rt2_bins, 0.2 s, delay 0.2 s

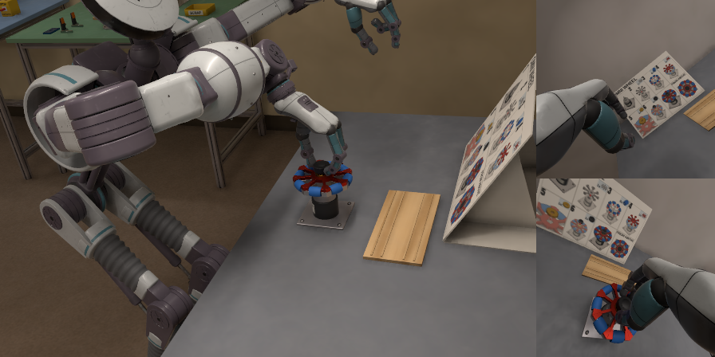R 613 13 139, 0 -1 -100, 99 -11 0, 31, tips 23 31 153, 34 82 154, 8 83 154. L 639 330 302, 32 6 -94, -95 0 -32, 22, tips 21 -29 153, 22 -87 155, 9 -55 92. Camera 1196 -1034 815, -49 71 -50, 85 51 -13

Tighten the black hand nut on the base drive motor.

0 128 128 128 127 127 191 167 128 128 128 128 128 128 128 128 128 128 128 128 128 128 128 207 128 128 128 128 128 128 128 128 128
